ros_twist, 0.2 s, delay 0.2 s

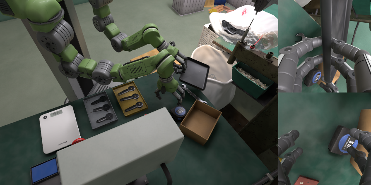R 602 -143 72, 22 8 -97, 96 -18 21, 86, tips 18 -51 147, 18 51 147, -18 51 147, -18 -51 147. L 621 22 123, 76 -8 -64, 64 -6 77, 1, tips 18 8 145, 18 -9 145, -18 -8 145, -18 9 145. Camera 647 -674 795, -23 56 -80, 94 35 -2

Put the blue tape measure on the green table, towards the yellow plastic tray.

right_twist: {linear: {x: 0.026, y: -0.014, z: 0.004}, angular: {x: -0.32, y: -0.06, z: 0.52}}
right_gripper: {position: 0.087}
right_thumb: {thumb_x: 0.000, thumb_y: 0.000, thumb_z: 0.000}
right_index: {index_x: 0.000, index_y: 0.000, index_z: 0.000}
right_middle: {middle_x: 0.000, middle_y: 0.000, middle_z: 0.000}
right_ring: {ring_x: 0.000, ring_y: 0.000, ring_z: 0.000}
left_twist: {linear: {x: 0.000, y: 0.000, z: 0.000}, angular: {x: 0.00, y: 0.00, z: 0.00}}
left_gripper: {position: 0.000}
left_thumb: {thumb_x: 0.000, thumb_y: 0.000, thumb_z: 0.000}
left_index: {index_x: 0.000, index_y: 0.000, index_z: 0.000}
left_middle: {middle_x: 0.000, middle_y: 0.000, middle_z: 0.000}
left_ring: {ring_x: 0.000, ring_y: 0.000, ring_z: 0.000}
